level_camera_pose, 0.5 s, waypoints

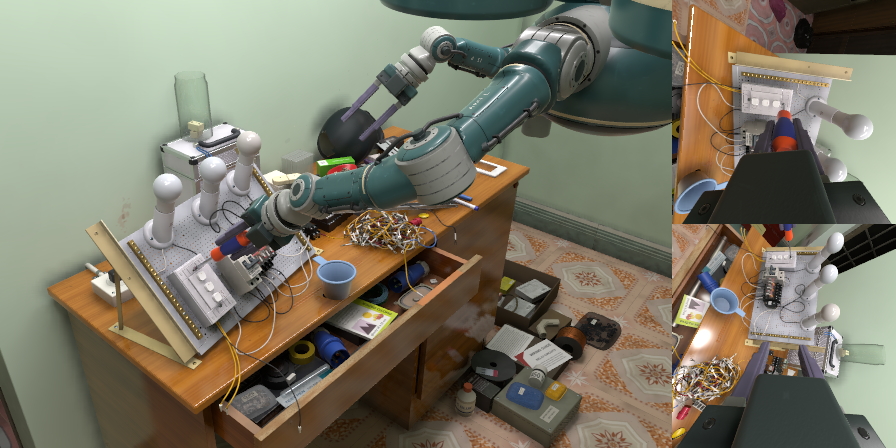R 41 478 1197, -70 69 -15, -69 -63 35, 42. L -182 581 898, -66 65 39, -66 -74 13, 25. Camera 909, 0 51 86, 100 0 0
R510619549430569485431437535042 L455645475434565539434426513025

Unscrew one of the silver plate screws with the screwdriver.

L455646475433564537444488418000
